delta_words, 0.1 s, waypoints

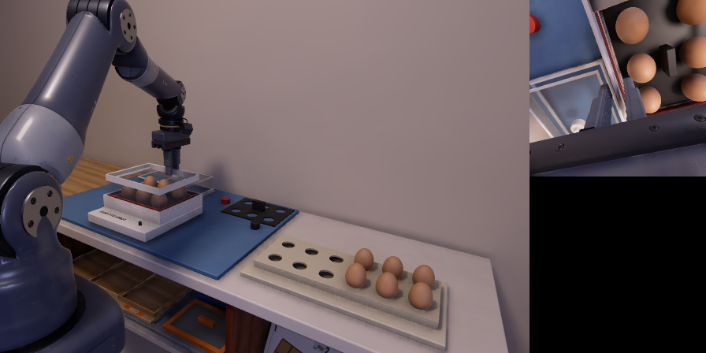R -259 295 976, 0 100 -1, -47 -1 -88, 18. Base. Camera 426, 2 29 96, 100 -6 0

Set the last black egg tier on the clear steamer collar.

R right 1 up 12 near 1 tipright 1 open 12 B500500500
